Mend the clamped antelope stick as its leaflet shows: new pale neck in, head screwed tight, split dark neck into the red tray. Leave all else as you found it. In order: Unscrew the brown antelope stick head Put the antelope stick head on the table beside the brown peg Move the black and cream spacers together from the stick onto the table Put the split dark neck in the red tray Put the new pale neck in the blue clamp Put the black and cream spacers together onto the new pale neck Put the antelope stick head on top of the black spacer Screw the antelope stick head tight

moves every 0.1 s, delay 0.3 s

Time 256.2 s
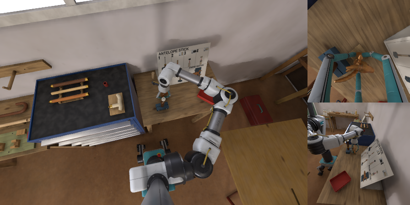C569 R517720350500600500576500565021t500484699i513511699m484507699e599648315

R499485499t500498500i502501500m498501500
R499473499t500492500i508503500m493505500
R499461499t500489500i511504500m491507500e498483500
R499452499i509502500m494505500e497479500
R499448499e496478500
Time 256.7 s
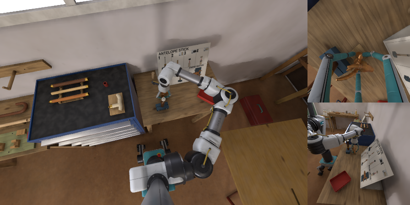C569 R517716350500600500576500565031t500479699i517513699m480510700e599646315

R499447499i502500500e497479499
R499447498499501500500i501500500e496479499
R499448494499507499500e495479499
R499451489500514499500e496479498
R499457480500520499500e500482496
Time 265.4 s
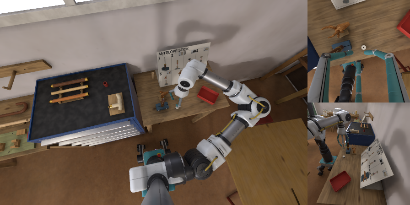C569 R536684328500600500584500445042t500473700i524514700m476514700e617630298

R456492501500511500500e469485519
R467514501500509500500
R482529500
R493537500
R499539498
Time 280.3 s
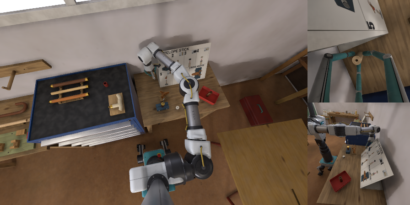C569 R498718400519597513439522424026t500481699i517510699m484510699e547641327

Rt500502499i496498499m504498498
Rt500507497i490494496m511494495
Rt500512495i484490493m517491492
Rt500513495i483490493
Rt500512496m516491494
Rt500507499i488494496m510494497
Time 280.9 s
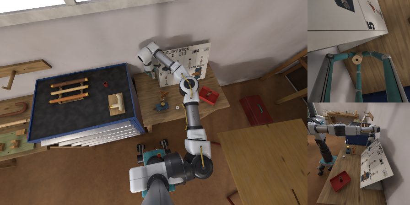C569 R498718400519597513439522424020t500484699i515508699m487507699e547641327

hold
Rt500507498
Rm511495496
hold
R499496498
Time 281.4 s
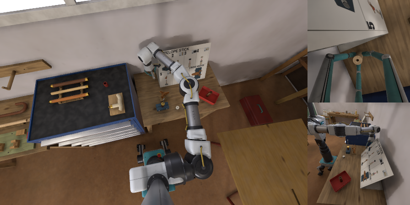C569 R498718400519597513439522424019t500484699i515509699m487507699e547641327

R499490497
R495480491
R490470482
R486463469
R487459459
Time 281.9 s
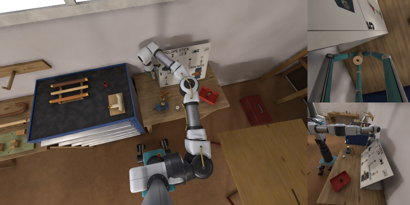C569 R497716400519597513439522424019t500485698i515509699m487508699e548639327

R492457452499500501500e520473495
R499456450498501501500i487492495m513495496e524473493
R506455451t500509497i486491494m514494495
R512454452497500500500t500510497i484490493m516493494
R515454453497500500500t500511497i482490493m516492494
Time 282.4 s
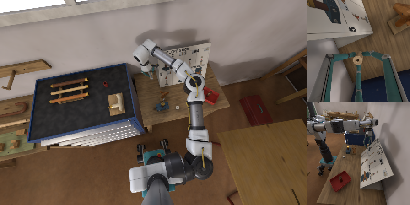C569 R493701386518597514439522424019t500485698i515509699m487508699e555628325

R518454454497500501500
R520455454
R522456453497500501500e530471482
R523460452e530469479
R523463450e531465474
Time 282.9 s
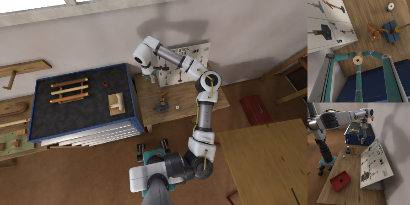C569 R500680364517598511438519424018t500485699i515509699m487508699e569618321

R524470447498500500500e532473475
R525477445497500500500
R523489447
R519501454
R513510466
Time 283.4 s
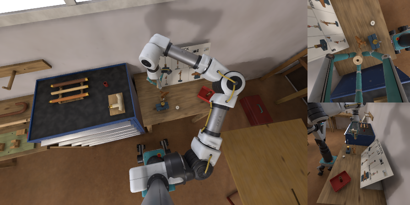C569 R509666345516598510438518423018t500485699i515509699m487508699e583605310

R507512479
R502510489t500508497i484492494m513493495
Rt500506498i487493495m511495496
hold
hold
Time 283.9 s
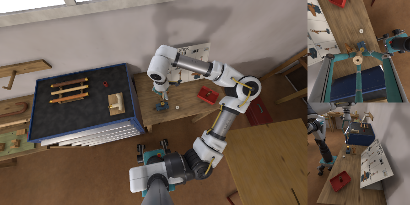C569 R516668329516598508438516423018t500485699i515509699m487508699e591606307

hold
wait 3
R499502499
R498504500
R499505500
R499504499
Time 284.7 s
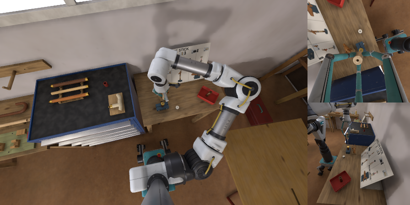C569 R516669329516598507438516423019t500485698i515509699m487508699e591606308

R499503498
R499503498
hold
hold
hold
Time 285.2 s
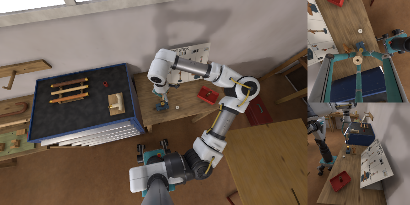C569 R516671329516598507438516423019t500485698i515509699m487508699e591607308

hold
R499504499
R499510499
R499520499
R499527499
R499531499e503513505
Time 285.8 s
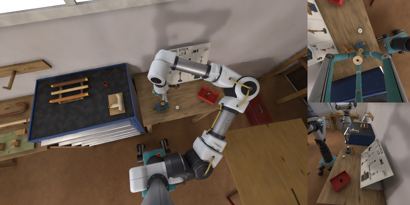C569 R516673329516598507438516423019t500485698i515509699m487508699e591608309

R499533498i486493495m510495497e505512504
R499533498
R499532498
R499528499
R499523499
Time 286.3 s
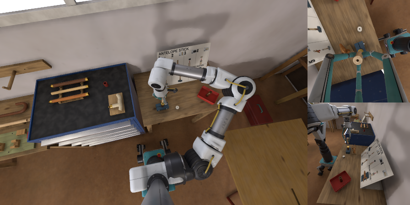C569 R516687329516598507438516423019t500485698i515509699m487508699e591613311

R499516499
R499510498
hold
hold
hold
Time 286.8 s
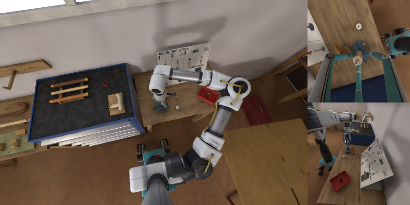C569 R516697329516598507438516423019t500485698i515509699m487508699e591617313

Rt500505499i489494496m508497498
Rt500502500i496498499m503499499
Rt500499500i501500500m499500500
Rt500499500i501501500m499501500
Rt500498500i501501500m498501500
Rt500498500i502501500m498501500
Rt500494500i505503500m494504500
Rt500492500i506503500m493504500
Rm494504500
hold
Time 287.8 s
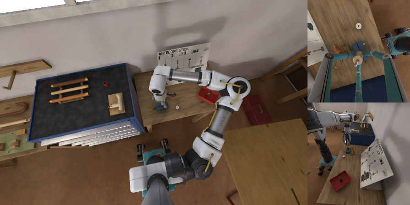C569 R516697329516598507438516423028t500480699i519511699m483510699e591617313

hold
R499498499t500499500
R500497499
R500492500499500502500
R500484500499500504500
R500471500498501505500
R501459499498501505500
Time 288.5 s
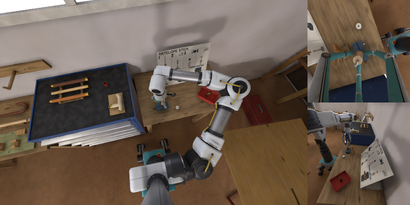C569 R516696329516598507438515423041t500473699i523513699m477514700e592617313

R500450499498500505500
R502448499498500505500e511487487
R514455498498503506500e521492482
R529468497497507505500
R543491496497509506500
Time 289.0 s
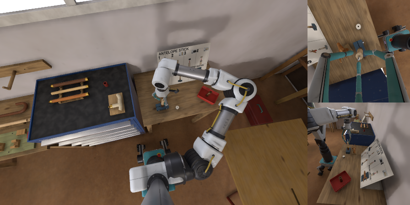C569 R516682329509600504437509423041t500473699i523513699m477514700e596614308

R550512496498510505500
R550530496499510503500
R546539496499510501500
R538546496499510500500
R530551497500510500500e529530478
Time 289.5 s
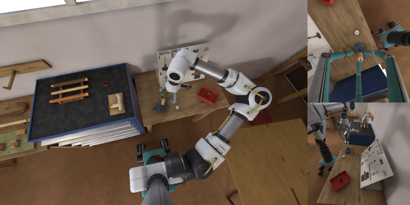C569 R532677328500600500428500431041t500473699i523513699m477514700e614620297

R522554497500510499500e522525483
R515554497500510499500e516521488
R509548498500509499500
R505541499500507500500
R502529498501505500500
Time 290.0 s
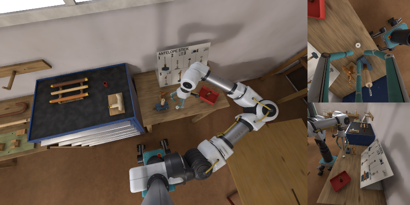C569 R545699327500600500418500443041t500473699i523513699m477514700e625632289

R500519498
R499509499501502500500
hold
hold
hold
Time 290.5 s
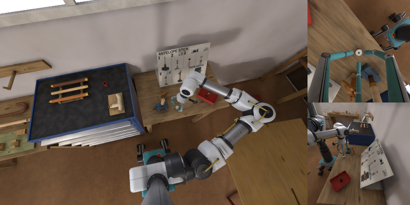C569 R546712327500600500414500449041t500473699i523513699m477514700e626636289

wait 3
R499503499
R499508498
R499515498
R499520498
R499521499
R500520499
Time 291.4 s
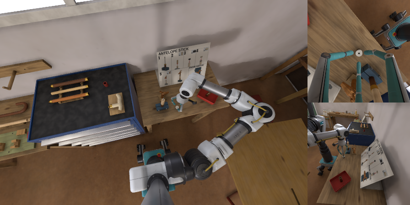C569 R547715327500600500414500449041t500473699i523513699m477514700e626638289

R499514499
R499510498
hold
R499501499
hold
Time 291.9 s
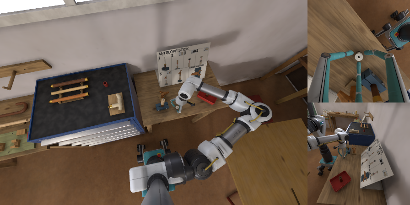C569 R547723327500600500414500449041t500473699i523513699m477514700e626640290

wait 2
Rt500502500i498499500m502498500
Rt500504500i496498500m504497500
Rm504497500
Rt500504500i496498500m504498500
Rt500504500i496498500m504498500
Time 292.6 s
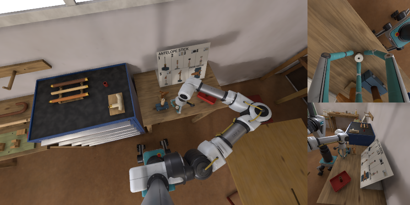C569 R546724327500600500414500449034t500476699i520512699m479511699e626640290

Ri496498500m504498500
Rt500504500i496498500m504498500
Rt500504500i496497500m504498500
Rt500499501i499499500m501500500
Rt500503499i494496498m506497498
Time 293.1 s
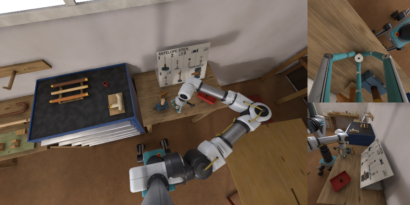C569 R546724327500600500414500449023t500481699i515509700m484509700e626640290

Rt500506497i491495496m510495496
Rm509495497
Rt500505498
Rt500505499
hold
hold
